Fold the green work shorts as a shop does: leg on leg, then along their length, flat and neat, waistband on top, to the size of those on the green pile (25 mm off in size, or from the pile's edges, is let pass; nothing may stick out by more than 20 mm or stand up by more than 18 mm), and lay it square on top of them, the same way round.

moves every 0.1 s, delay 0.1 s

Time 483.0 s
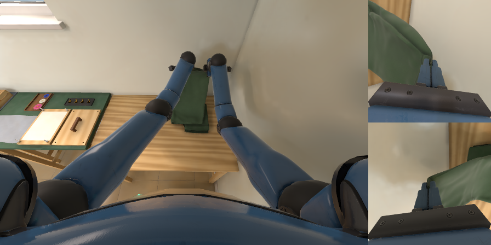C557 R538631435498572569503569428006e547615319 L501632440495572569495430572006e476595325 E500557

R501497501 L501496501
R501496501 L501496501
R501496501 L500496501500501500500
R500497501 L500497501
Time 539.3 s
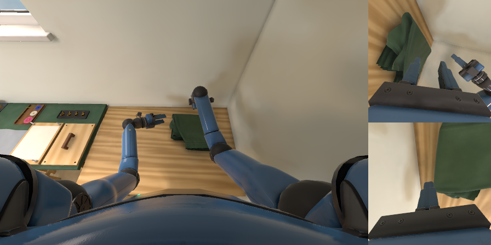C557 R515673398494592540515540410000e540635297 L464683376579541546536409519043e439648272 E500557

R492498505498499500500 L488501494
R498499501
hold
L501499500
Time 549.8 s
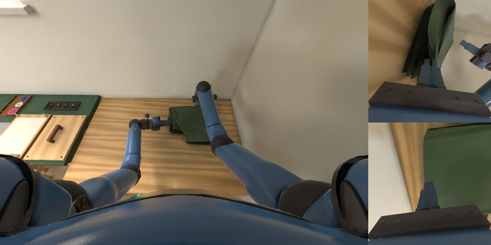C557 R525674399496595530513530406000e543630304 L476688372587538532536407513004e440646277 E500557

R524503499497502499500
R523503499496502499500
R521502498496502500500
R519502498497501500500
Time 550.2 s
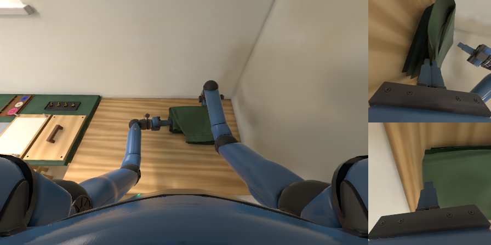C557 R535675399497597525510525404000e547629305 L476688372587538532536407513004e440646277 E500557

R515501499497501499500
R512500499497502499500
R506500499
hold
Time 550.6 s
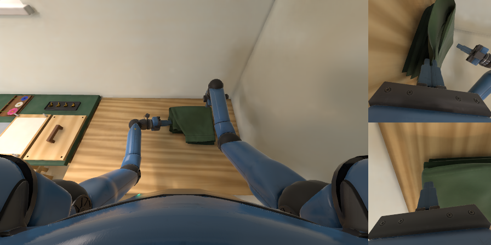C557 R541676398498598521509521403000e549628307 L476688372587538532536407513004e440646277 E500557

hold
R500504500
R501508501
R501511501
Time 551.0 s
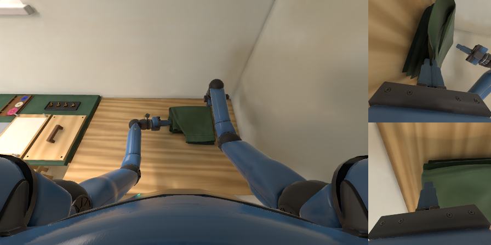C557 R542677398498598521508521403000e549628307 L476688372587538532536407513004e440646277 E500557

R501512502
R501513502
R501513502
R500512501
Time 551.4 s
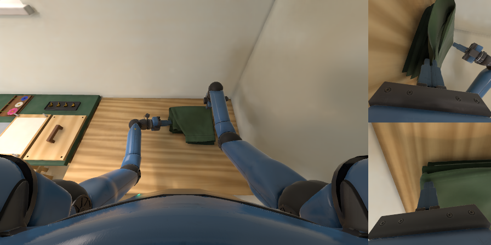C557 R542683399498598520508520402000e549628307 L476688372587538532536407513004e440646277 E500557

R500510501
R500508500
R500507499
R500506499
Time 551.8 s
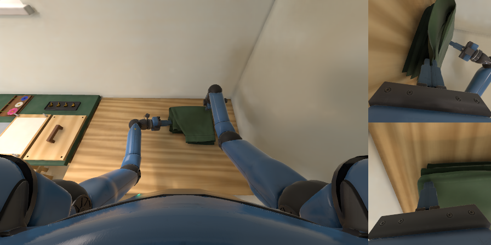C557 R542687399498598521508521403000e549627308 L476688372587538532536407513004e440646277 E500557

R500505500
R500505500
R501505500
hold
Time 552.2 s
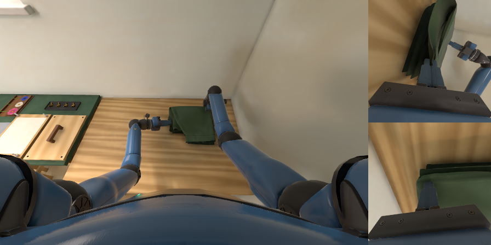C557 R542689400498598521508521403000e549627308 L476688372587538532536407513004e440646277 E500557

R500503499
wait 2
L500500499
L501500497500499500500
R501503499 L502500495
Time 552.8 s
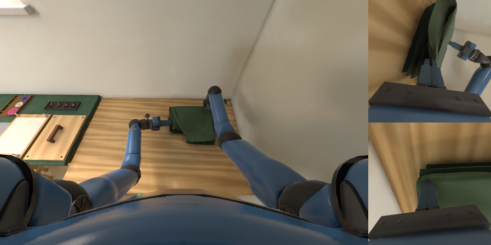C557 R542689400498598521508521403000e549627308 L476688371587538532536407513004e440647276 E500557

L502499494
L502500494500499500500
L503500494
L503500494
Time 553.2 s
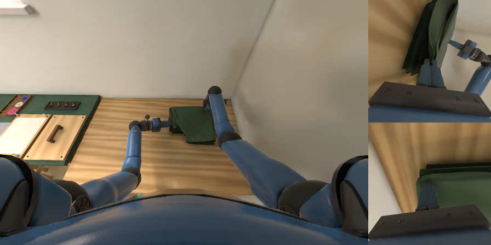C557 R542689400498598521508521403000e549627308 L477688369586538533535407514004e441648273 E500557

L502500494500499500500
L502500495
L501499497
hold
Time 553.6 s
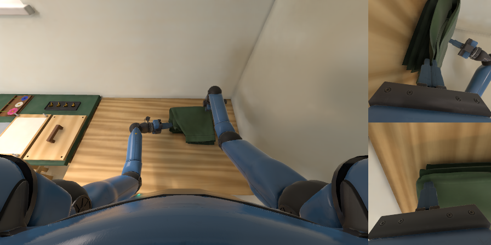C557 R542689400498598521508521403000e549627308 L478688367586538535535407514004e442649269 E500557

L500500499
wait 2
L501499500500500500510
L501498500500500500512
L501498500
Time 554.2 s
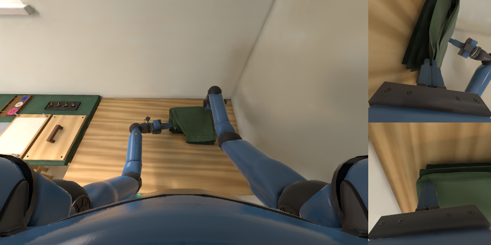C557 R542689400498598521508521403000e549627308 L479688366586538535535407514004e442649269 E500557

hold
hold
L500500500
L498500500
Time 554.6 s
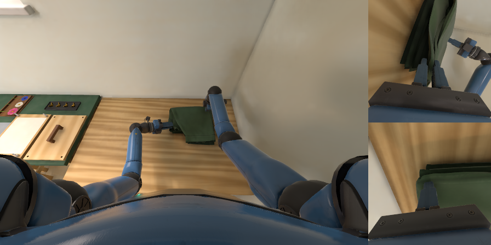C557 R542689400498598521508521403000e549627308 L479687366586538535535407514016e442649269 E500557

L495499499
L491499498
L489498498
L488497497
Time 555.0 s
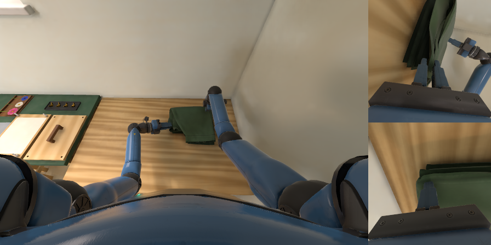C557 R542689400498598521508521403000e549627308 L476687366586538535535407514016e441649269 E500557

L489497496
L491498496
L494498496500499500505
L497499495500497500500
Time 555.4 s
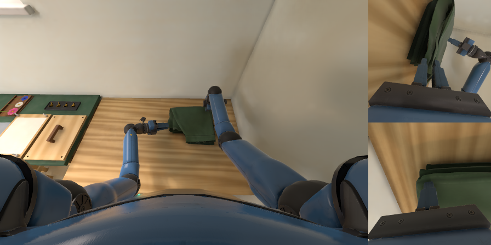C557 R542689400498598521508521403000e549627308 L471685363586538535535407514016e440649267 E500557

L500499493499495501510
L502499491499494501500
L502499490500494500515
L503498489500494500500
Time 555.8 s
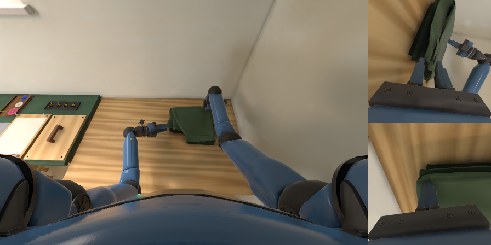C557 R542689400498598521508521403000e549627308 L471685360582539542535408518031e443651258 E500557

L503498488500494501505
L503499488500494501500
L504500488500494500505
L504500489499494500500
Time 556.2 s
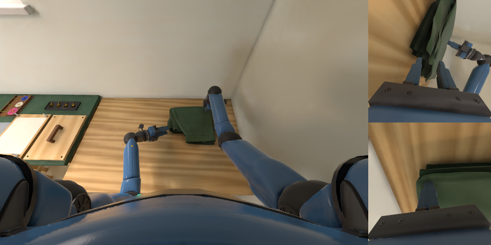C557 R542689400498598521508521403000e549627308 L473685354577540549534408521041e445652248 E500557

L503499490499494501505
L502499493500494501500
L501500495500495500500
L501500497500497500500
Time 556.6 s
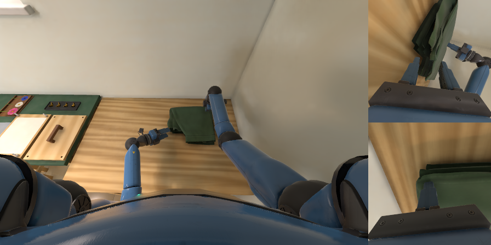C557 R542689400498598521508521403000e549627308 L473684351572541555532409525046e447652240 E500557

hold
hold
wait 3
L501501501
hold
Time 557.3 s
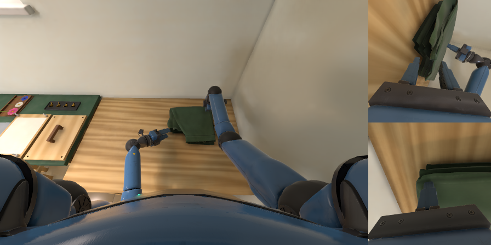C557 R542689400498598521508521403000e549627308 L474684350572541556532409525046e447652240 E500557

hold
hold
L503500502500499500497
L507500504501497499500
L510500506501497499500
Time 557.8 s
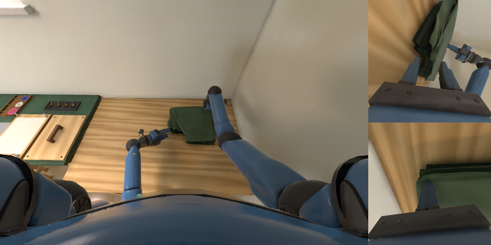C557 R542689400498598521508521403000e549627308 L474685351572541557532409525046e447652240 E500557

L512501506501497499500
L512501507501497499500
L511500507501497498494
L509499507501498499500
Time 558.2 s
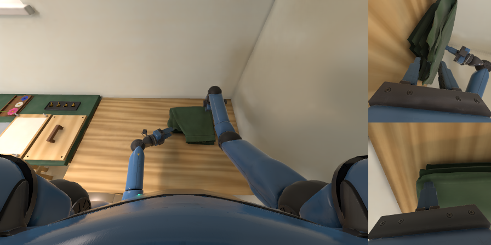C557 R542689400498598521508521403000e549627308 L480685354569538561529408525037e446652239 E500557

L508500506500498500500
L508501507
L508501507500499500500
L508500507
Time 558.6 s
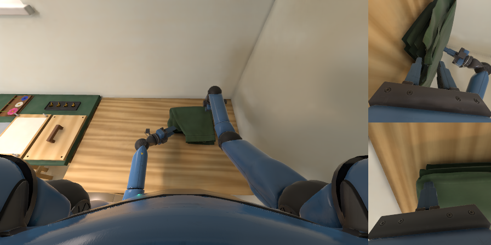C557 R542689400498598521508521403000e549627308 L483685357568538563528407526037e446652241 E500557

L507500506500499500500
L507500506
L507501506500499500500
hold
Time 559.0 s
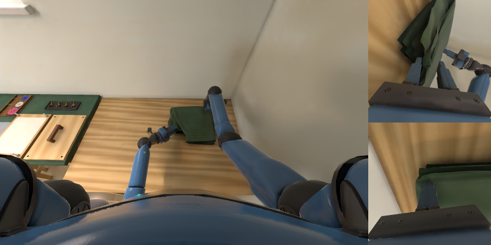C557 R542689400498598521508521403000e549627308 L486685359567538564528408526037e446652243 E500557

hold
hold
L502499501500501499497
L502497500500500499490
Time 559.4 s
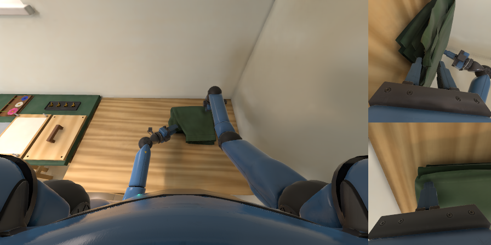C557 R542689400498598521508521403000e549627308 L486685359566539564528408527037e446652242 E500557

L501498500
L499501499501500500484
L498503499
L498505499500501499493
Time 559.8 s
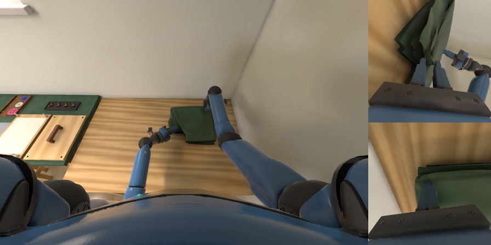C557 R542689400498598521508521403000e549627308 L486685359566538565528407526020e445652242 E500557

L499505499
L499505499500500500495
L499504499
L499503500500500500495
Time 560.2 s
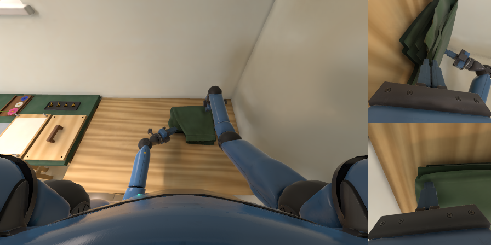C557 R542689400498598521508521403000e549627308 L485687358567537564527407526007e446652242 E500557

L499503500
hold
L500502500
L500501500
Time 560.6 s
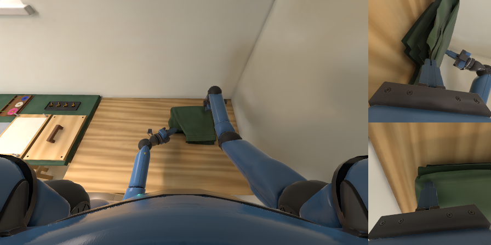C557 R542689400498598521508521403000e549627308 L485688358567537564527407526002e446652242 E500557

hold
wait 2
L500498501
L499496501
L498495501
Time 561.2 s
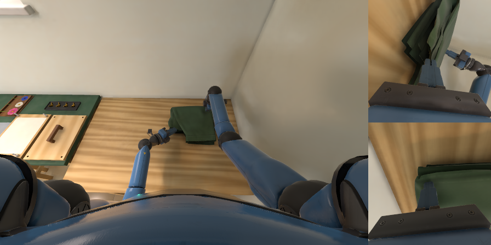C557 R542689400498598521508521403000e549627308 L485687358567537564527407526002e446652242 E500557

L497495502
L497496502
L496498502500501500500
L495499503500502500500
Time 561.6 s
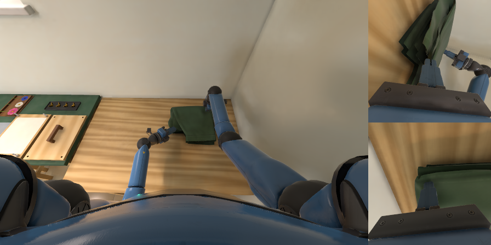C557 R542689400498598521508521403000e549627308 L484685359567537564527407526002e446652242 E500557

L494499503500502501500
L494499503499502500500
L494500504500502500500
L494500504500502500500
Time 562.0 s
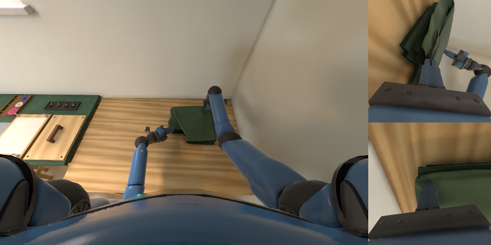C557 R542689400498598521508521403000e549627308 L481685360569538562528407525002e446652245 E500557

L495500503
L495500502500502500500
L496500502
hold
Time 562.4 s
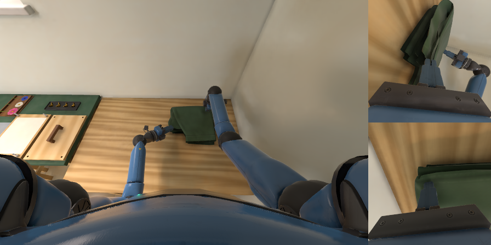C557 R542689400498598521508521403000e549627308 L479685361571537560529407524002e446652247 E500557

hold
hold
L500500501500500500510
L500500501500500500507
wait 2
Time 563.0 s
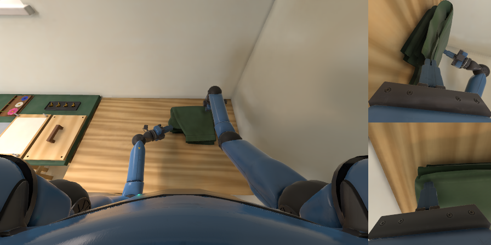C557 R542689400498598521508521403000e549627308 L479685361571537560529407524002e445652247 E500557

L500500500500500501506
L501499501
hold
hold
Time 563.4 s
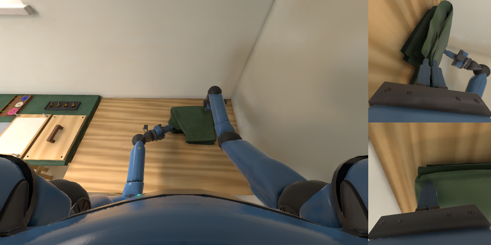C557 R542689400498598521508521403000e549627308 L479685361571538560529407524008e446652247 E500557

hold
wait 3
R499501500 L500499500
R499498499 L499499498
R499493499 L497499496
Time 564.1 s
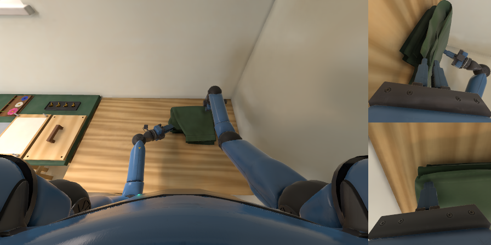C557 R542688400498598521508521403000e549627308 L479684361571538560529407524014e446652247 E500557

R499487499 L495498494
R499482500 L494498493
R499481499 L493498493
R499482499 L492498494
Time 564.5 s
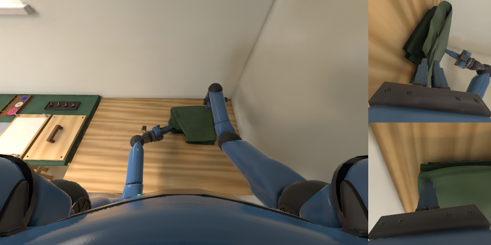C557 R542683399498598521508521403000e549628307 L477684358571538560529407524014e446652245 E500557

R500485499 L492498495
R500490500 L491499498499501500503
L490499502
L488499506499502500507
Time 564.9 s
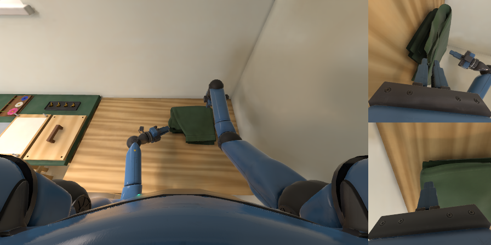C557 R542677399498598521508521403000e549628307 L473683357571538559530408524014e446652244 E500557

L486499509499503501500
L485499512499502501510
L486499513499502501500
L487499513500502501504
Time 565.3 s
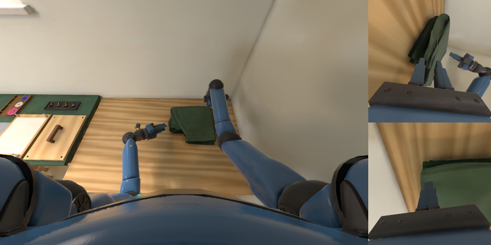C557 R542677399498598521508521403000e549628307 L467683361573540556531408525024e445652250 E500557

L489499513500502501500
L492500514499502501504
L495500515499502501500
L496501517499502501505
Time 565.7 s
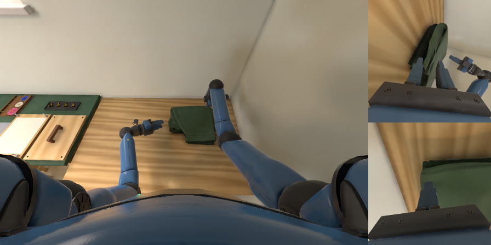C557 R542677399498598521508521403000e549628308 L462683367574541553533409524032e442651259 E500557

L497501519
L498501520500501501504
L498501521500501501500
L498501522500502501504
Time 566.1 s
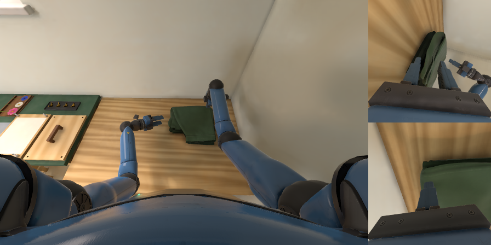C557 R542677399498598521508521403000e549628307 L461683377575542551535409524041e439648271 E500557

L498502521
L498502520499501501505
L499501518499501501500
L499501515500501501504
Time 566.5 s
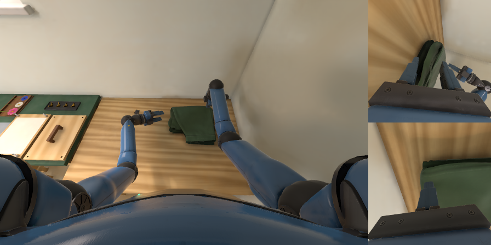C557 R542677399498598521508521403000e549628307 L460684385576543549536410524050e437645279 E500557

L499501512500501501500
L500500508499501501500
hold
hold
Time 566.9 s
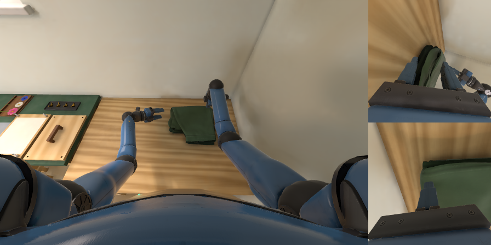C557 R542678399498598521508521403000e549628307 L460685390576544547537410524054e435642286 E500557

hold
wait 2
L499500500
hold
hold
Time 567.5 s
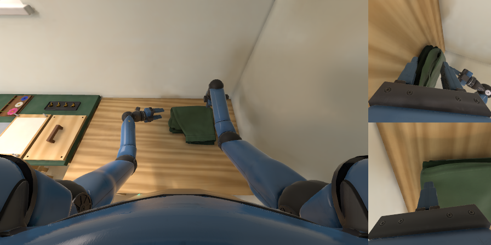C557 R542677399498598521508521403000e549628307 L460685390576544548538410524054e435642286 E500557

hold
L503500502500501500500
L507502505500502501503
L509503508500502501500
L509503509499502501500
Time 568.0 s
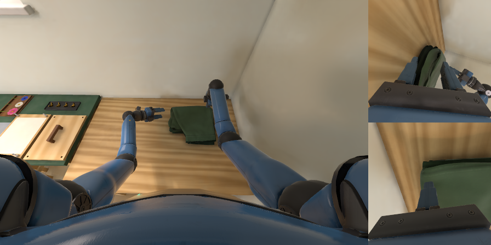C557 R542677399498598521508521403000e549628308 L462685391576545546539411523054e435640289 E500557

L511503510499502502500
L512504511
L512504510499501501500
L511503509499502501503
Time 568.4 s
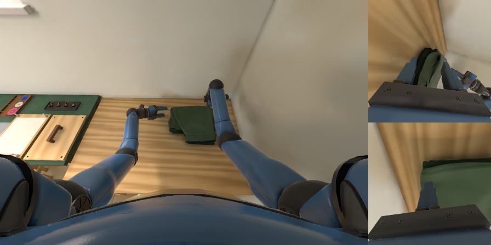C557 R542677399498598521508521403000e549628307 L467687396577547544541412523057e436636296 E500557

L510502508500502501500
L510501507500502501500
L509500506
L508500505499500501500
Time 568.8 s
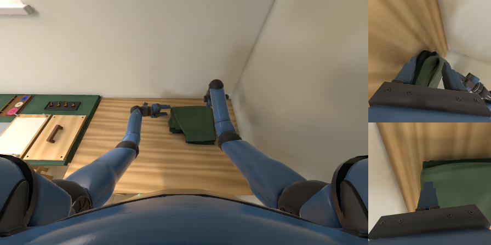C557 R542677399498598521508521403000e549628307 L472688399578548541543412522060e438633301 E500557

L508500504
L508500503
L507500503
L506500503
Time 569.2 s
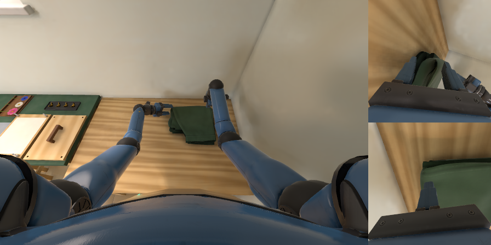C557 R542677399498598521508521403000e549628307 L475688401577549541543413523060e439632303 E500557

L505499502
L504499502
hold
L501500500
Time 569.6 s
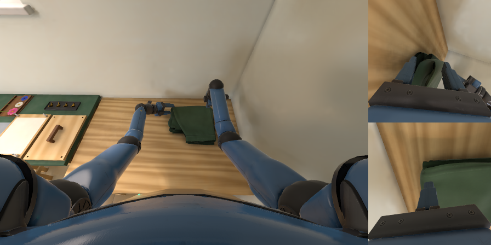C557 R542677399498598521508521403000e549628307 L477688402577549541543413523060e440630304 E500557

hold
hold
L500498499500500500497
L500496499500500500494
L500495500
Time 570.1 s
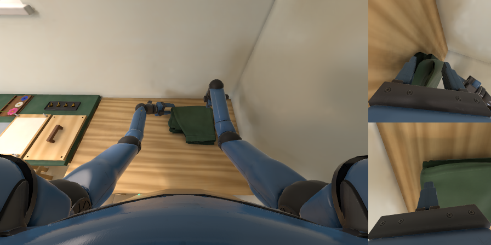C557 R542677399498598521508521403000e549628307 L477688402577549541543413523060e440631304 E500557

L501495500501500500489
L501495499
L500495499500500500494
L499495499
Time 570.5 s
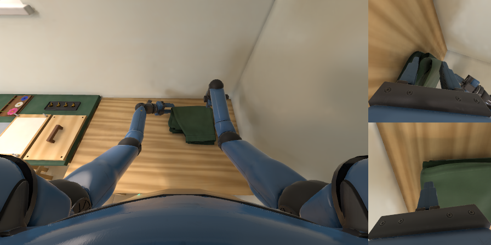C557 R542677399498598521508521403000e549628307 L477686402577549541543413523043e440632302 E500557

L499495499500500500495
L499497499
L499498499
L501499499
